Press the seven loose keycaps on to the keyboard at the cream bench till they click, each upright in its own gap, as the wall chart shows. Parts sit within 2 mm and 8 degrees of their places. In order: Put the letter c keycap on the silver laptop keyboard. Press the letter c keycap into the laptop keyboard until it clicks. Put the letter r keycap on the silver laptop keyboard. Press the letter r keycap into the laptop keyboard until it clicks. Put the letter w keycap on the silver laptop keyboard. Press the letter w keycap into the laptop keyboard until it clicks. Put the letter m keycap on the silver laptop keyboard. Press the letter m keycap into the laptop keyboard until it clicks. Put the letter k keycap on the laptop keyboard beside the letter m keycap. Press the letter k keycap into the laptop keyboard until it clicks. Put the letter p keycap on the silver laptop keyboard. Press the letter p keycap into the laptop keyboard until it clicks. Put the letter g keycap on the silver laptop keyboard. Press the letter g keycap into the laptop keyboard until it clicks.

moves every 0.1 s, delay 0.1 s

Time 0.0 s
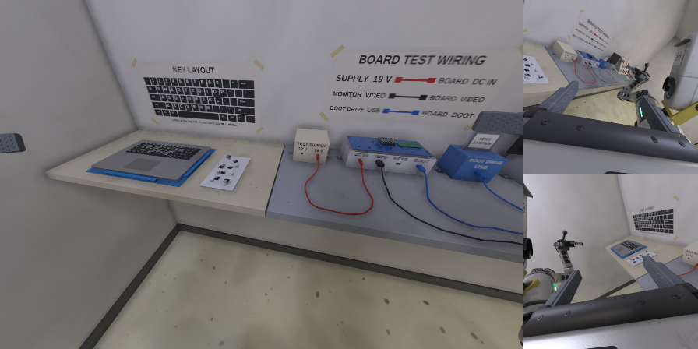C535 R555509284414507550550511586110e609577260 L438510283593507535535457416110e393576246

hold
R500498500 L500498500
R500491500e500492500 L500492500e500492500
R500483500e499483500 L500483500e500483500
R500477500e501477500 L500477500e499477500
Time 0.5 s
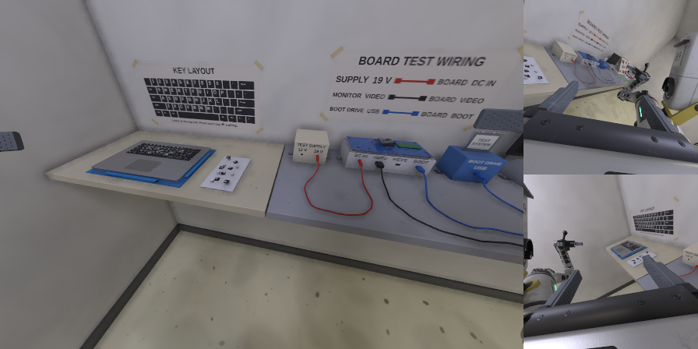C535 R555508284414507550550511586110e609576260 L438509283593507535535457416110e393575246

R500475500e504474500 L500474500e497475501
R500475500e504475501 L500475500e498476501
R500479500e500479500 L500479500e500479500
R500480500e499481500 L500480500e501480500
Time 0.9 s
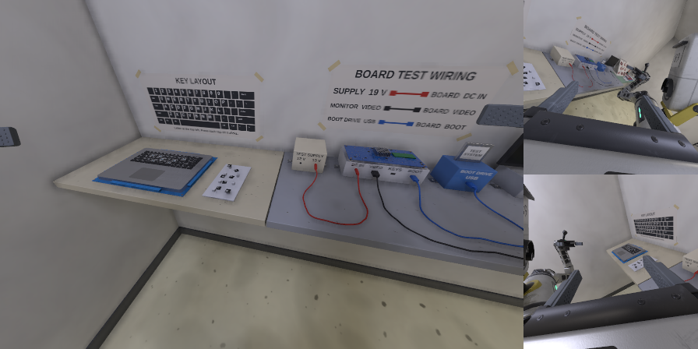C535 R555507284414507550550511586110e610575261 L438508283593507535535457416110e392574246

R500480500e499480500 L500479500e501480500
R500479500e500479500 L500479500e500479500
R500482500e498482500 L500482500e502482499
R500489500e494489499 L500489500e504488498
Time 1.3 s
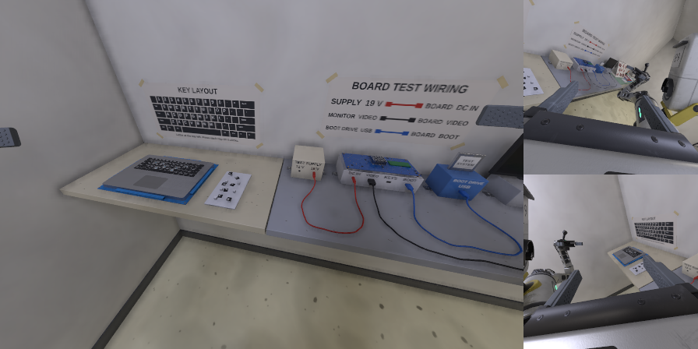C535 R555508284414507550550511586110e610575261 L438508283593507535535457416110e392574246

R500496500
hold
hold
hold
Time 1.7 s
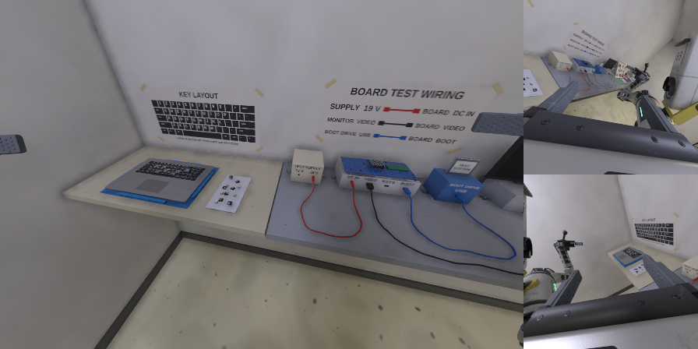C535 R555509284414507550550511586110e609577260 L438510283593507535535457416110e393576246

hold
B500500502
B500500510
B500500522
B500500535
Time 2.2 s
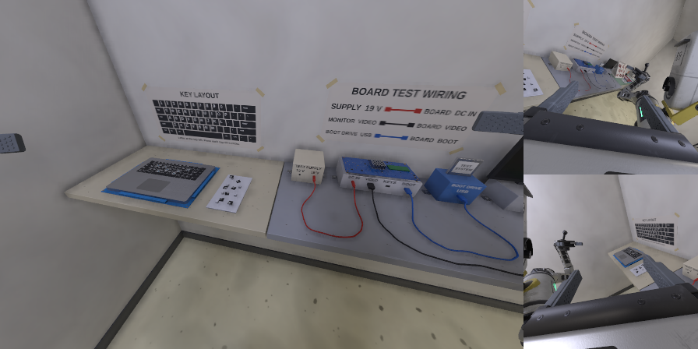C535 R555509284414507550550511586110e608577262 L438510283593507535535457416110e393576244

B500500547
R499500501 L499500499 B500500557
B500500565
B500500571
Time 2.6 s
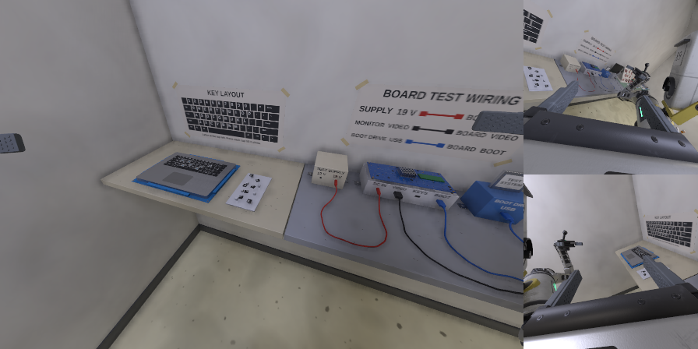C535 R554509284414507550550511586110e608577263 L438510283593507535535457416110e392576243

B500500576
B500500578
B500500579
B500500577
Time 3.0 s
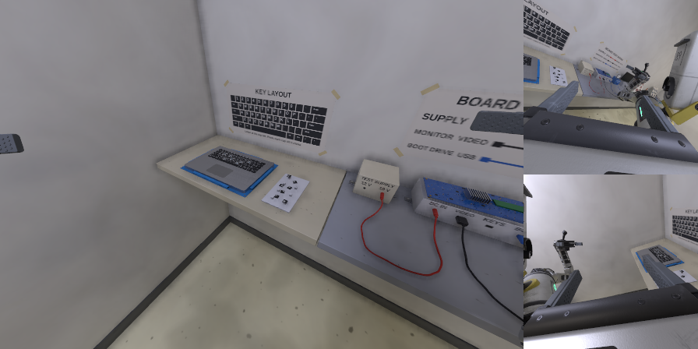C535 R554509284414507550550511586110e608577263 L438510283593507535535457416110e392576242

B500500573
B500500566
B500500558
B500500549
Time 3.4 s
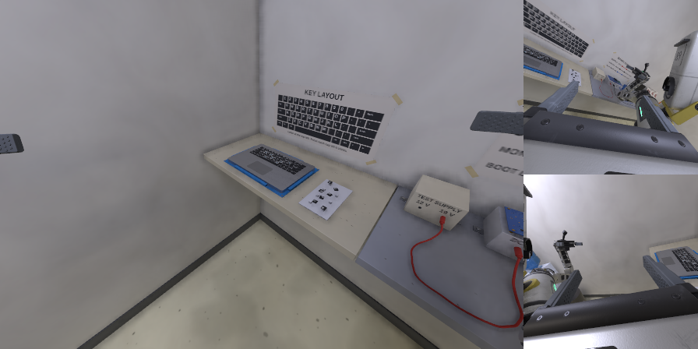C535 R554509284414507550550511586110e608577262 L438510283593507535535457416110e393576243

B500500538
B500500526
R501500499 L501500501 B500500513
B503500504
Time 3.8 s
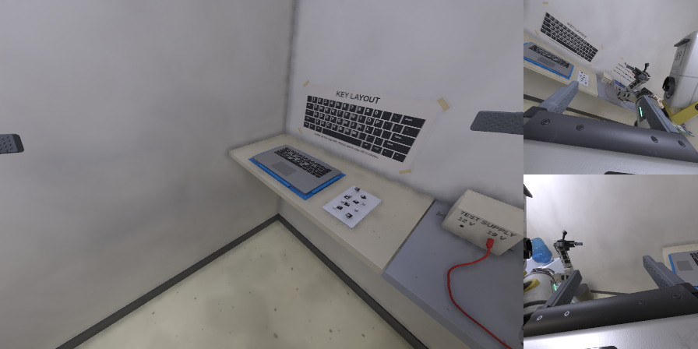C535 R554509284414507550550511586110e609577261 L438510283593507535535457416110e393576245

B512500500
B525500500
B537500500
B547500500
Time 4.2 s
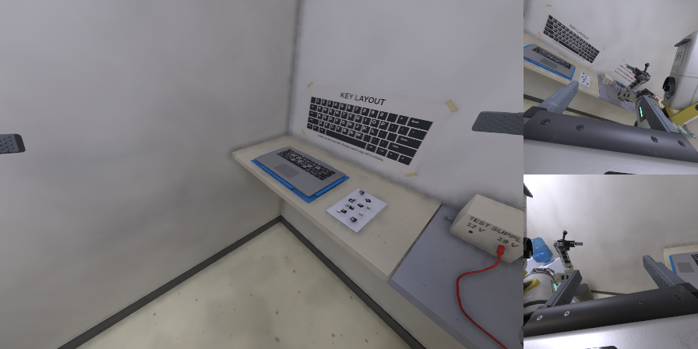C535 R555509284414507550550511586110e608577263 L438510283593507535535458416110e393576248

L500500501 B555500500
R500500501 B562500500
B565500500
B566500500
